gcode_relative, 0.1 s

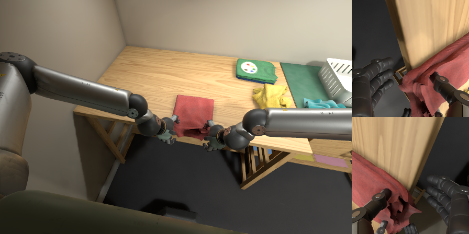R 507 -71 0, 49 25 -83, -78 -29 -55, 65, tips 0 -44 145, 23 38 147, 0 38 147, -23 38 147. L 510 92 0, 50 -24 -83, 78 -29 55, 64, tips 0 44 145, 23 -38 147, 0 -38 147, -23 -38 147. Base. Head 10 52. Camera 129 13 600, 60 11 -79, 17 -99 0

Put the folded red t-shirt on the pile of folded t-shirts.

T1 G91 G1 X0.7 Y0.4 Z1.6 A-0.7 B1.4 C0.0 S55.5
T1 M100 (thumb) 0.0 0.9 0.0
T1 M100 (middle) 0.0 -1.4 0.0
T1 M100 (ring) 0.0 -1.4 0.0
T2 G91 G1 X0.6 Y-0.1 Z1.8 A0.6 B1.7 C0.0 S55.4
T2 M100 (thumb) 0.0 -0.9 0.0
T2 M100 (index) 0.0 1.3 0.0
T2 M100 (middle) 0.0 1.3 0.0
